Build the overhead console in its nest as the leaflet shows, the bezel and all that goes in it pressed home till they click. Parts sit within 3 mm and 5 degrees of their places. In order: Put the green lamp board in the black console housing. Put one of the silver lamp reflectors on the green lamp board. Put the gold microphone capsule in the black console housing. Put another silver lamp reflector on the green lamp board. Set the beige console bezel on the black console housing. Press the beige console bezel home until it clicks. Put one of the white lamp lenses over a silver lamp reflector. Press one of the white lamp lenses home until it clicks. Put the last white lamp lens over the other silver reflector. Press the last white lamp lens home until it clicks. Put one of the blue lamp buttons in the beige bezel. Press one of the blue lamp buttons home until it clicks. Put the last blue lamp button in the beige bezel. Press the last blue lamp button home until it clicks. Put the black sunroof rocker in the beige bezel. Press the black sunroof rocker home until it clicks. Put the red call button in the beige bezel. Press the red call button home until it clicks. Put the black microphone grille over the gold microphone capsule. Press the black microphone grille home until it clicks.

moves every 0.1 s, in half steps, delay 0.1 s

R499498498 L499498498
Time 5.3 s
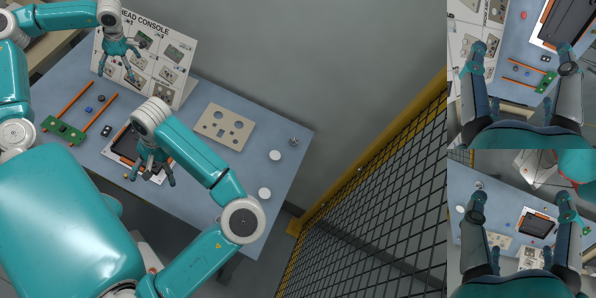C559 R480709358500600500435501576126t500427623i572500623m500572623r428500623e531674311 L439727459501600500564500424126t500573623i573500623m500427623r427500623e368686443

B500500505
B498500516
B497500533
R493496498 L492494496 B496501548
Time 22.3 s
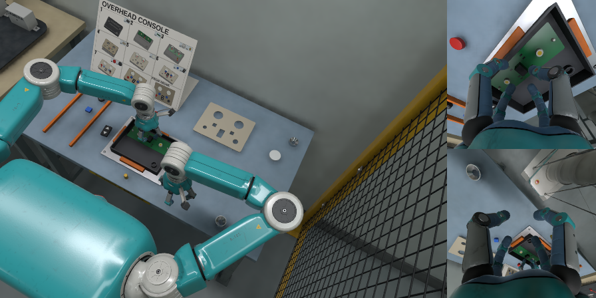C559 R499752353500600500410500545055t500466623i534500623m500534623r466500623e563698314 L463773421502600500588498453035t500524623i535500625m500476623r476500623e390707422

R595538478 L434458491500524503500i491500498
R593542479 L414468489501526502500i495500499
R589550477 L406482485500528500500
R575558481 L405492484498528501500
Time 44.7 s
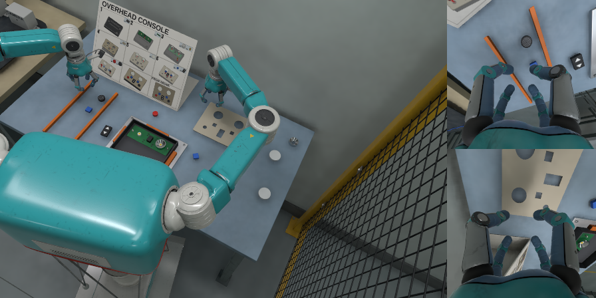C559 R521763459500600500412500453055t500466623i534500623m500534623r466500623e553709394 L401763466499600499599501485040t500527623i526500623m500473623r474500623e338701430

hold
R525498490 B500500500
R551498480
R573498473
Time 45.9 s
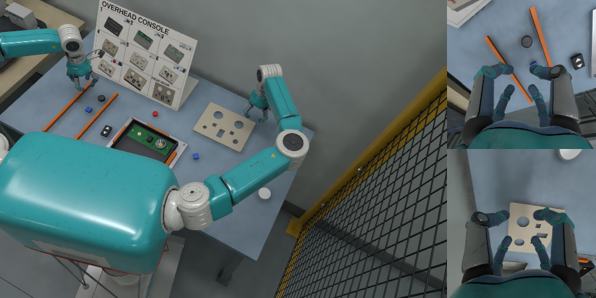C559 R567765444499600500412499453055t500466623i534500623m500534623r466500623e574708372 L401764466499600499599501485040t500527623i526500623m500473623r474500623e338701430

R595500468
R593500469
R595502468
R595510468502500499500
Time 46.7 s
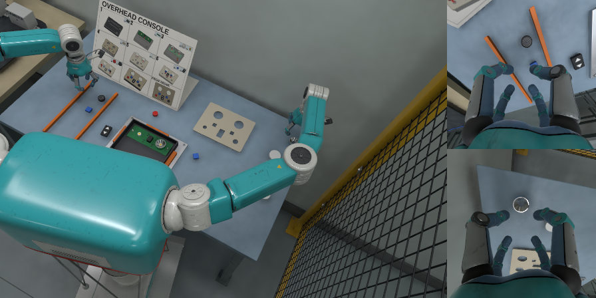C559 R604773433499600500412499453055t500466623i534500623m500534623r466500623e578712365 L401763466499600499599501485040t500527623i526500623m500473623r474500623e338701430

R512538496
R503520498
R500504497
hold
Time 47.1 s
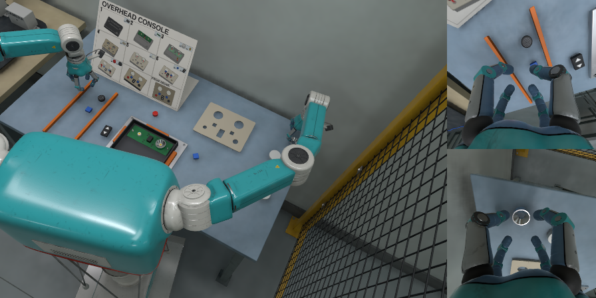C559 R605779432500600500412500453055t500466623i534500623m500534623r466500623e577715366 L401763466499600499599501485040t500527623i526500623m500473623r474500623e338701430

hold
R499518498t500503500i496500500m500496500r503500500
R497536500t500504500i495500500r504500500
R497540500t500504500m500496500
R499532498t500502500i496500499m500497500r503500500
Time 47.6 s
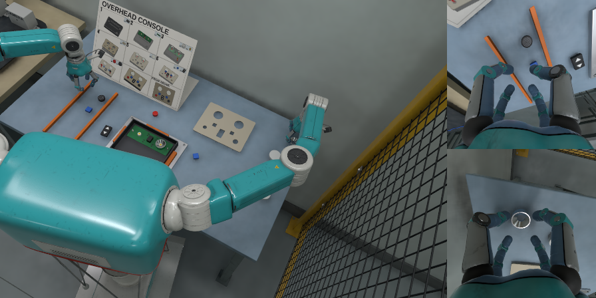C559 R605784432500600500412500453049t500469623i531500623m500531623r469500623e577718366 L401763466499600499599501485040t500527623i526500623m500473623r474500623e338701430

R499522498t500506499i491500497m500491498r509500498
R500512497t500501500i497500500m500497500r502500500
Rt500506499i493500498m500492498r507500498
Rt500498501i505500501m500503501r497500501
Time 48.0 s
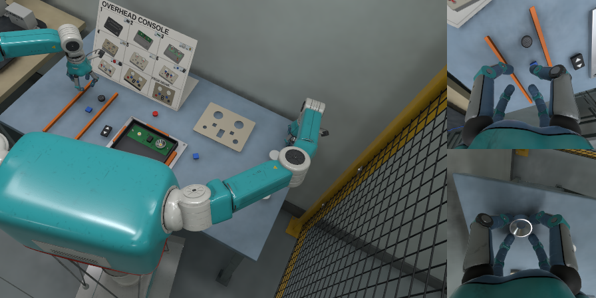C559 R605789432500600500412500453040t500473622i525500622m500526622r474500622e576720367 L401763466499600499599501485040t500527623i526500623m500473623r474500623e338701430

Rt500502501i499500501m500499501r501500501
Rt500503501i503500502m500498502r497500502
Ri502500501m500496501r498500501
Rt500505500m500495500
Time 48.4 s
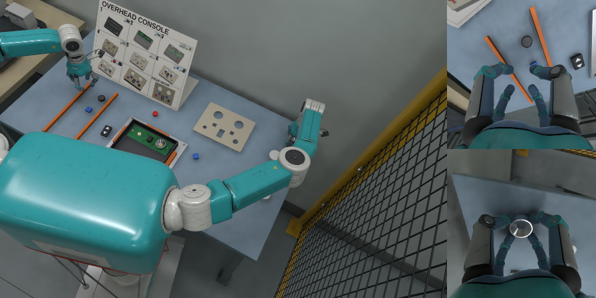C559 R605789432500600500412500453035t500476624i527500623m500524624r472500623e576720367 L401763466499600499599501485040t500527623i526500623m500473623r474500623e338701430

Rt500502499i497500499m500496498r503500499
R499498498t500506497i489500497m500490496r510500497
Rt500511495i484500494m500484493r516500494
Rt500512495i485500494m500483493r515500494
hold
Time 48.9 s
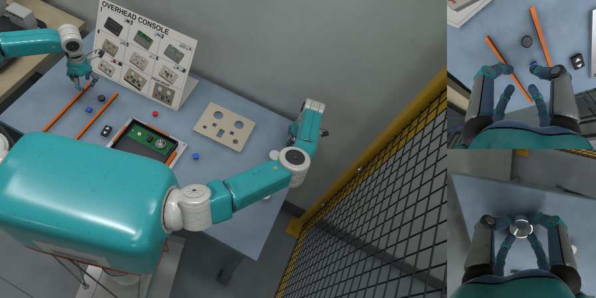C559 R605789432500600500412500453032t500477623i522500622m500522623r477500622e576720367 L401763466499600499599501485040t500527623i526500623m500473623r474500623e338701430

Rm500484493
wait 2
R499482498
R499464498
R500442497
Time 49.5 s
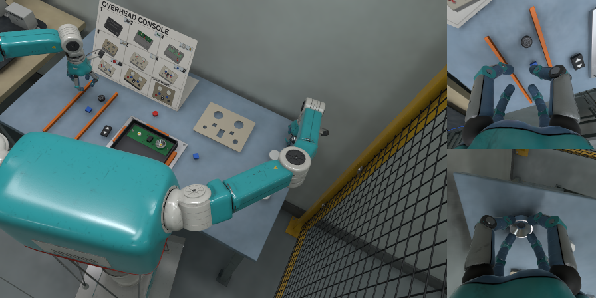C559 R605786432500600500412500453032t500477623i522500622m500522623r477500622e577718366 L401763466499600499599501485040t500527623i526500623m500473623r474500623e338701430

R500430497
R499450498
hold
hold
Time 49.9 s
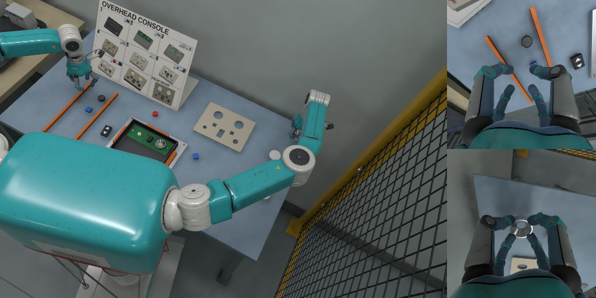C559 R605776432500600500412500453032t500477623i522500622m500522623r477500622e578714365 L401763466499600499599501485040t500527623i526500623m500473623r474500623e338701430

hold
R489472499500492500500
R473448498500484500500e507468489
R443446496500480500500
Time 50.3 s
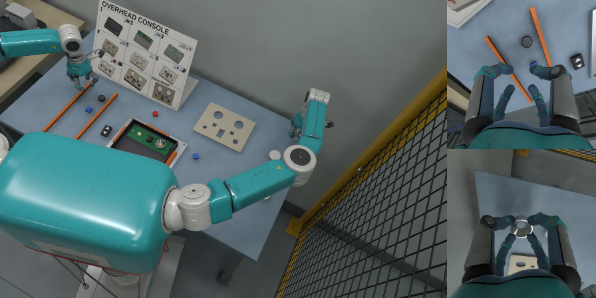C559 R602771432500600500415500448032t500477623i522500622m500522623r477500622e578711364 L401763466499600499599501485040t500527623i526500623m500473623r474500623e338701430

R413460493500478500500
R395476494500476500500
R394490495500476500500
R391496495500476500500
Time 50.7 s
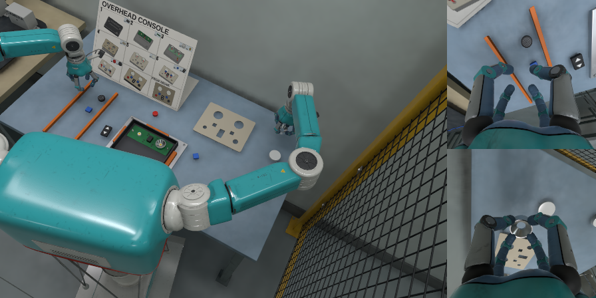C559 R581766431500600500425500433032t500477623i522500622m500522623r477500622e580707358 L401763466499600499599501485040t500527623i526500623m500473623r474500623e338701430

R391498495498476501500e497492505
R389498496498476501500
R389498496500476500500
R388496495501476502500
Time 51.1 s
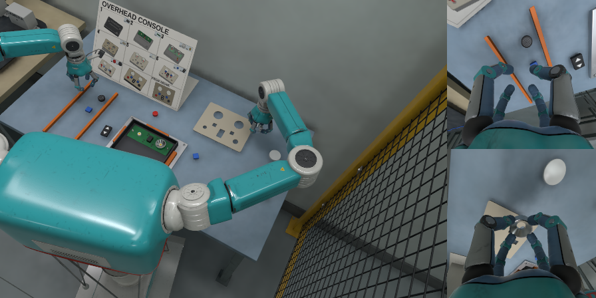C559 R557766430501600500439500421032t500477623i522500622m500522623r477500622e579706361 L401763466499600499599501485040t500527623i526500623m500473623r474500623e338701430

R390496493500476503500
R393498494498476501500
R391498495500476500500
R389498496500476500500e470504552
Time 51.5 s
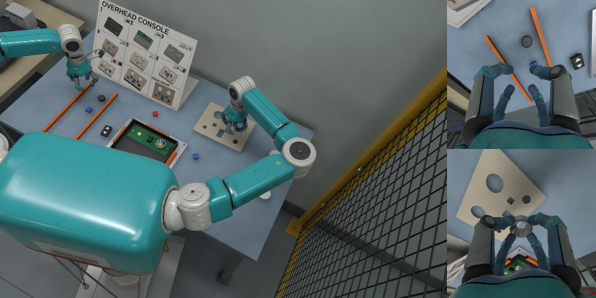C559 R533766429500600500454500411032t500477623i522500622m500522623r477500622e575708370 L401763466499600499599501485040t500527623i526500623m500473623r474500623e338701430

R391498495500476500500
R391496495500476500500
R390496493500476503500
R391498495500476503500
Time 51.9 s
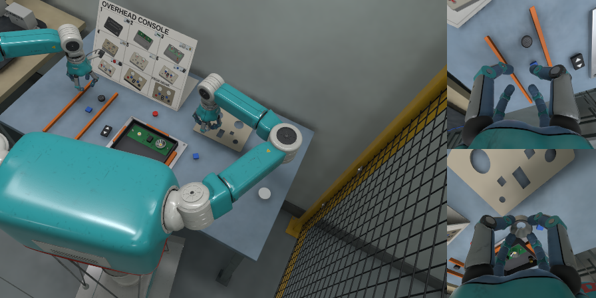C559 R509766429500600500471500404032t500477623i522500622m500522623r477500622e566710383 L401763466499600499599501485040t500527623i526500623m500473623r474500623e338701430

R391498495500476500500
R390498493500476500500
R390496493500476500500e421500558
R391496495500476500500e417498553
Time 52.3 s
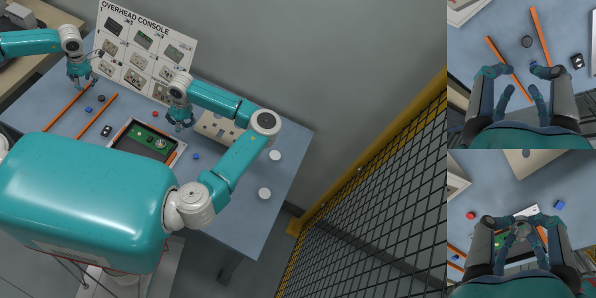C559 R485766428500600499489499401032t500477623i522500622m500522623r477500622e550711396 L401763466499600499599501485040t500527623i526500623m500473623r474500623e338701430

R391498495501476502500i487499495r513499495e417502546
R391504495501476502500i487499495r513499495
R395512494500476500500i487499495r513499495
R414530495500476500500i487499494r513499495
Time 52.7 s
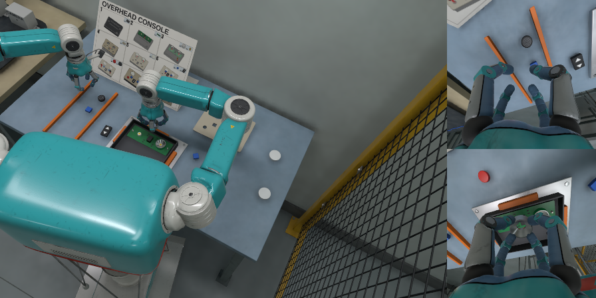C559 R462768427500600499508499400032t500477623i522500622m500522623r477500622e531712405 L401763466499600499599501485040t500527623i526500623m500473623r474500623e338701430

R436544497501478502500i487499494r513499495
R465546497501480502500i487499494r513499495
R485538497501484502500i487499495r513499495
R495522497i487499495r513499495
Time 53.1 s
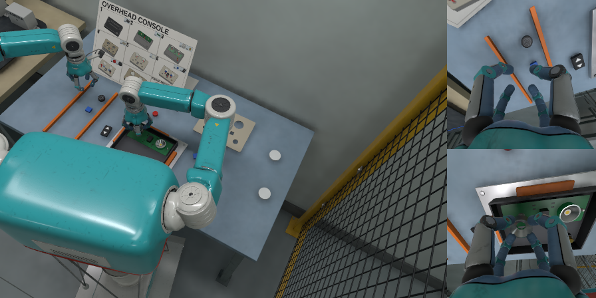C559 R452777427500600500523500403032t500477623i522500622m500522623r477500622e522718407 L401763466499600499599501485040t500527623i526500623m500473623r474500623e338701430

R499506498i487499495r513499495
Ri487499494r513499495
Ri487498494r513498495
R502498499i487498494r513498495
R504504499499500498500i487498495r513498495
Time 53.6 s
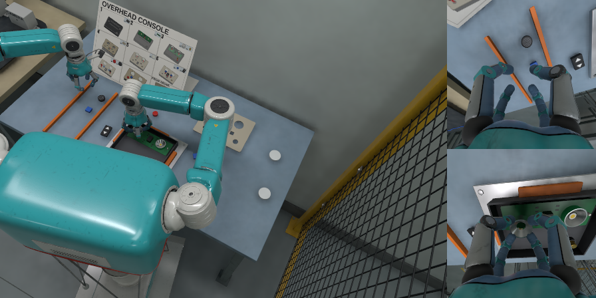C559 R452779427499600500523500403032t500477623i522500622m500522623r477500622e522719407 L401763466499600499599501485040t500527623i526500623m500473623r474500623e338701430

R506512501i487498495r513498495
R504514499499500498500i487498495r513498495
R502514499i487498494r513498495
R499512498i487498494r513498495
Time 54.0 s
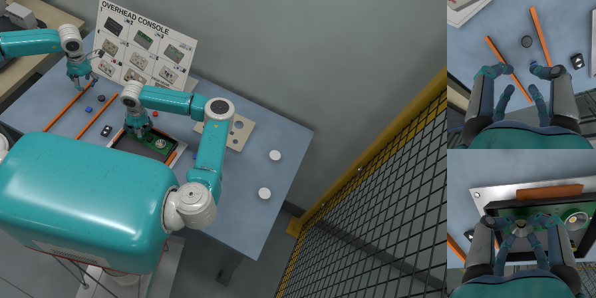C559 R453781427500600499523499403032t500477623i522500622m500522623r477500622e522721407 L401763466499600499599501485040t500527623i526500623m500473623r474500623e338701430

R499510498i487498494r513498495
Ri487498495r513498495
R500500497i487498495r513498495
Ri487498495r513498495
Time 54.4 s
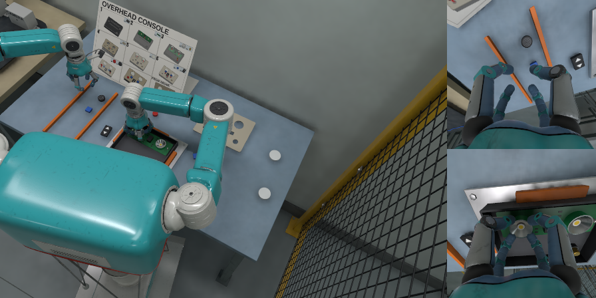C559 R453783427500600499523499403032t500477623i522500622m500522623r477500622e522722407 L401763466499600499599501485040t500527623i526500623m500473623r474500623e338701430

Ri487498494r513498495
Rt500509496i490499496m500488495r510499496
Rt500503499i496500499m500496499r503500499
Rt500499500i501500500m500501500r499500500
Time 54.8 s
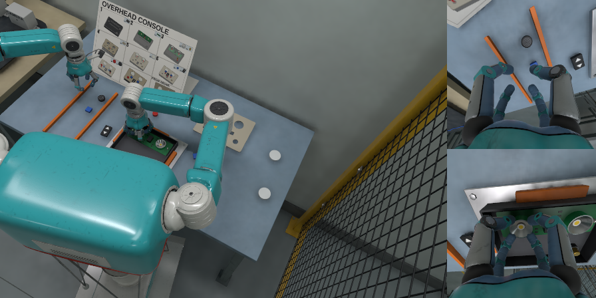C559 R453783427500600499523499403032t500477623i522500622m500522623r477500622e522722407 L401763466499600499599501485040t500527623i526500623m500473623r474500623e338701430

Rt500498500i502500500m500502500r498500500
Rt500497500i503500500m500503500r497500500
R499498498t500497500i503500500m500503500r497500500
Ri502500500
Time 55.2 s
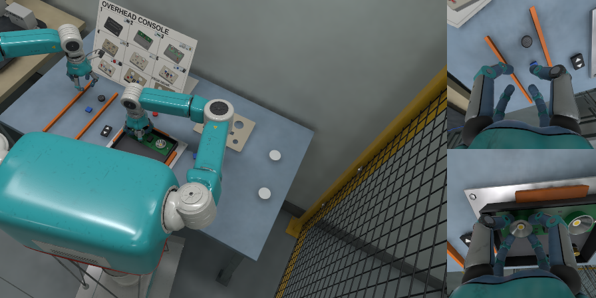C559 R453784427500600499523499403038t500474623i525500622m500525623r474500622e522722407 L401763466499600499599501485040t500527623i526500623m500473623r474500623e338701430

Rt500498500i502500500m500503500
Ri502500501r499500501
hold
hold
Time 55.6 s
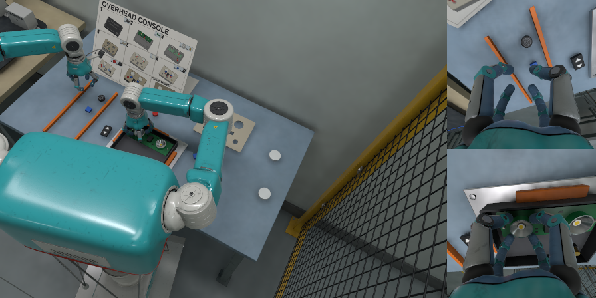C559 R453784427500600499523499403043t500472623i527500623m500528623r472500623e522722407 L401763466499600499599501485040t500527623i526500623m500473623r474500623e338701430

R500486497i501500500
R500472497
R500458500
R502450499t500496500i504500500m500504500r496500500
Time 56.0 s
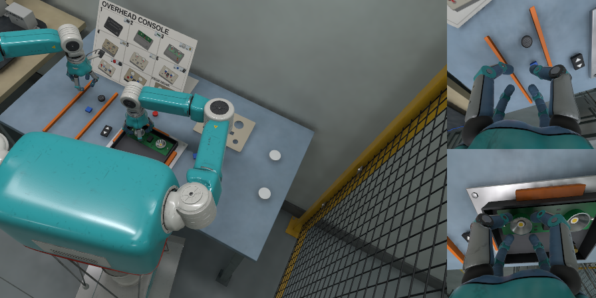C559 R453780427500600499523499403043t500472623i528500623m500528623r472500623e522719407 L401763466499600499599501485040t500527623i526500623m500473623r474500623e338701430

R508446501500504500500t500487500i513500500m500513500r487500500
R522448505500510500500t500480500i520500500m500520500r480500500
R548456513500514500500t500475500i525500500m500525500r475500500
R575468520500516500500t500476500i526500500m500526500r474500500e563478483
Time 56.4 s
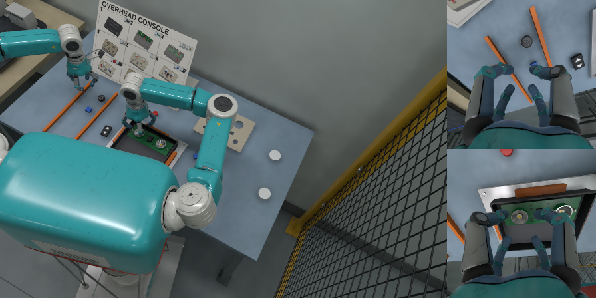C559 R456769428500600499519499402073t500456623i542500624m500542624r458500624e527713406 L401763466499600499599501485040t500527623i526500623m500473623r474500623e338701430

R588480524500518500500m500518499e571484477
R591490524500518500500e568494474
R590496523500516500500i503500499e566498470
R590498523500516500500
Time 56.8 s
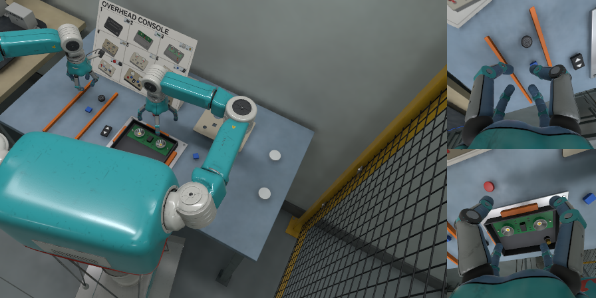C559 R476766433500600499505499400113t500436623i564500624m500563623r436500624e542711400 L401763466499600499599501485040t500527623i526500623m500473623r474500623e338701430

R591498524500518500500
R591498524500518500500
R590496526502516499500
R590498526502516499500
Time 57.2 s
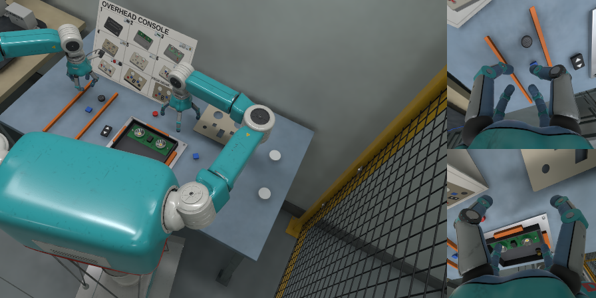C559 R496766439499600499492499400115t500436623i564500623m500564623r436500624e554711393 L401763466499600499599501485040t500527623i526500623m500473623r474500623e338701430

R590498526500518500500
R591498524500518500500
R591496524502518499500e528492475
R590498526502518499500e521490481
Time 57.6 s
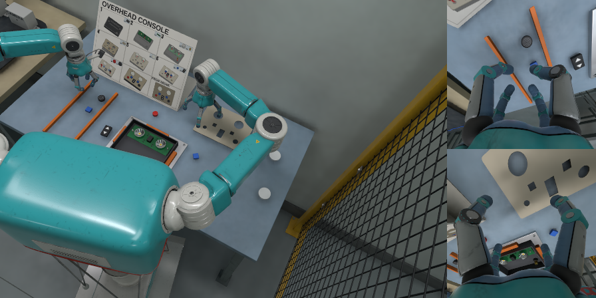C559 R515766445499600499479499402115t500436623i564500623m500564623r436500624e561711387 L401763466499600499599501485040t500527623i526500623m500473623r474500623e338701430

R586510524502516499500
R581524522502516499500
R565542514500518500500
R543548512500518500500
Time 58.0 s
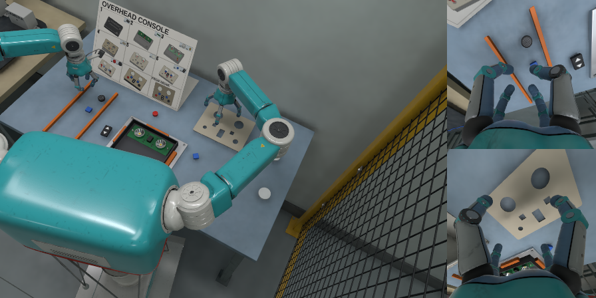C559 R534770451500600500467500406115t500436623i564500623m500564623r436500624e564713384 L401763466499600499599501485040t500527623i526500623m500473623r474500623e338701430

R522546505502514499500
R508536501502510499500
R502518499500506500500
hold
